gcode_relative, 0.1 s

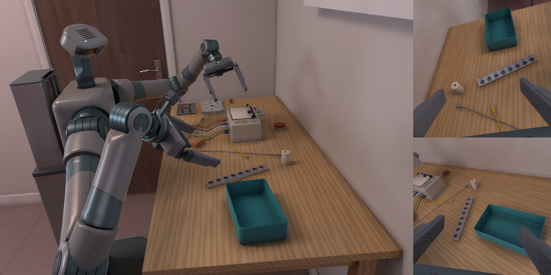R 407 -418 321, 64 51 -58, 33 -86 -39, 128. L 613 102 297, 18 -73 -66, -98 -4 -21, 128. Base. Camera 309 -1209 712, 13 90 -42, 98 -17 -7

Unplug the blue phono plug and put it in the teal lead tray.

M100 (base) -3.1 -7.6 0.0
